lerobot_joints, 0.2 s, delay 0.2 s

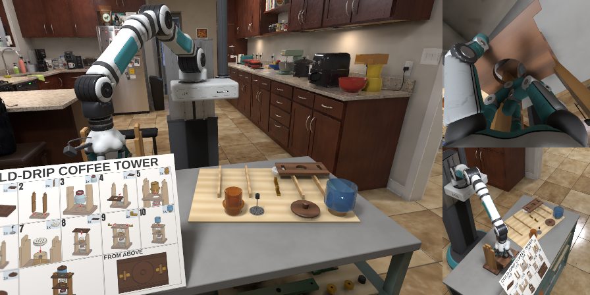R joints 27 59 63 0 58 159, 671 -311 153, 0 1 -100, -99 11 1, 94, tips 0 -80 147, -19 7 93, 24 34 147, -25 35 147, 10 3 128. Torso joints 776. Base. Camera 1380 -133 502, -91 19 -37, 21 98 -2
{"j1.pos": 27.2, "j2.pos": 59.1, "j3.pos": 63.4, "j4.pos": 0.4, "j5.pos": 57.8, "j6.pos": 158.8, "grip.pos": 59, "thumb_x.pos": 0.0, "thumb_y.pos": -79.6, "thumb_z.pos": 147.4, "index_x.pos": -19.5, "index_y.pos": 6.8, "index_z.pos": 93.1, "middle_x.pos": 24.4, "middle_y.pos": 34.1, "middle_z.pos": 146.9, "ring_x.pos": -25.1, "ring_y.pos": 34.7, "ring_z.pos": 147.2, "little_x.pos": 10.2, "little_y.pos": 3.3, "little_z.pos": 128.4, "t1.pos": 776.1, "forward.pos": 0.0, "left.pos": 0.0, "turn_left.pos": 0.0}

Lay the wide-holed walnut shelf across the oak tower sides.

{"j1.pos": 27.3, "j2.pos": 58.5, "j3.pos": 64.7, "j4.pos": 0.3, "j5.pos": 57.0, "j6.pos": 158.7, "grip.pos": 49, "thumb_x.pos": 0.0, "thumb_y.pos": -66.2, "thumb_z.pos": 149.9, "index_x.pos": -19.9, "index_y.pos": 6.5, "index_z.pos": 93.5, "middle_x.pos": 22.7, "middle_y.pos": 24.9, "middle_z.pos": 144.6, "ring_x.pos": -23.2, "ring_y.pos": 26.1, "ring_z.pos": 145.1, "little_x.pos": 10.1, "little_y.pos": 3.3, "little_z.pos": 128.6, "t1.pos": 776.1, "forward.pos": 0.0, "left.pos": 0.0, "turn_left.pos": 0.0}
